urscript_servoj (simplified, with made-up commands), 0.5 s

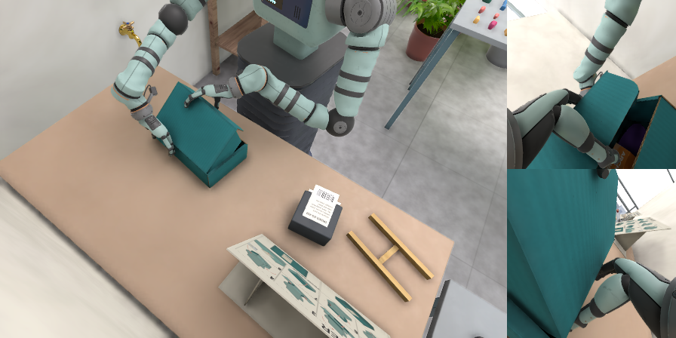R joints 57 18 -39 47 103 -80 -52, 555 -56 852, 7 0 -100, -4 100 0, 79, tips 12 -6 105, 17 86 105, 4 85 106. L joints 22 22 -54 120 -1 -65 66, 405 -30 939, 48 -27 -83, -73 41 -55, 81, tips 15 9 102, 15 -88 104, 4 -90 105. Torso joints 311. Base. Camera 785 510 1645, -41 -32 -86, -69 72 6
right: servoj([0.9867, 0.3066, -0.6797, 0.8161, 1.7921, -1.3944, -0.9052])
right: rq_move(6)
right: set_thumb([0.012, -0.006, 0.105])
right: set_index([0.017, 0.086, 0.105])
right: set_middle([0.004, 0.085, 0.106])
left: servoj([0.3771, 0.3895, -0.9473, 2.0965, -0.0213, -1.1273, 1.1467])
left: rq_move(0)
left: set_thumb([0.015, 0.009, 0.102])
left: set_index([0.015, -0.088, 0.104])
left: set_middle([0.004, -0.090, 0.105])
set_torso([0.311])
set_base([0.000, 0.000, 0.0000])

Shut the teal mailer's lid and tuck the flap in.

right: servoj([0.9818, 0.3113, -0.6808, 0.8288, 1.7903, -1.3960, -0.9084])
right: rq_move(14)
right: set_index([0.020, 0.083, 0.105])
left: servoj([0.6013, 0.4722, -0.9912, 2.0057, 0.4441, -1.1574, 1.0216])
left: rq_move(38)
left: set_thumb([0.007, 0.004, 0.103])
left: set_index([0.018, -0.074, 0.107])
set_base([0.000, 0.000, 0.0001])
